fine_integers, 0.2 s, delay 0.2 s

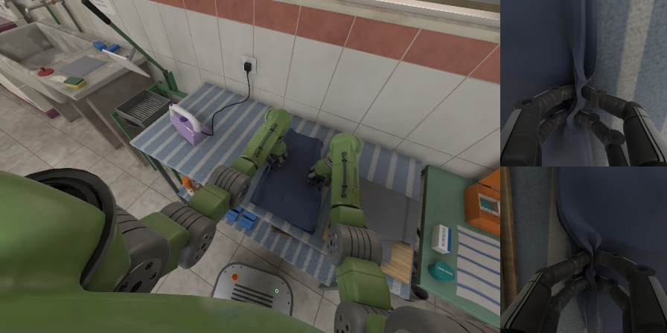R 560 -155 836, 2 5 -100, 6 100 5, 0, tips 19 4 145, 18 19 144, -18 18 145, -18 2 144. L 613 54 835, 0 -6 -100, 26 96 -5, 1, tips 18 2 142, 18 -14 143, -18 -23 145, -18 -6 142. Base. Camera 99 19 1545, 53 15 -83, 27 -96 0
55992,-15516,83556,929,31201,722,0,1891,353,14451,1842,1914,14426,-1842,1818,14498,-1842,172,14385,61336,5395,83537,4069,31041,-868,90,1832,247,14180,1842,-1443,14270,-1843,-2335,14471,-1842,-636,14163,0,0,0

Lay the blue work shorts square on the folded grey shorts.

56014,-15648,84401,961,31272,593,0,1841,2912,12526,1842,-1892,12298,-1842,-2197,12097,-1842,3546,11574,61395,5639,84275,4004,31130,-686,0,1838,-1565,13039,1842,1680,12521,-1842,1724,12379,-1842,-3625,11662,0,-22,0
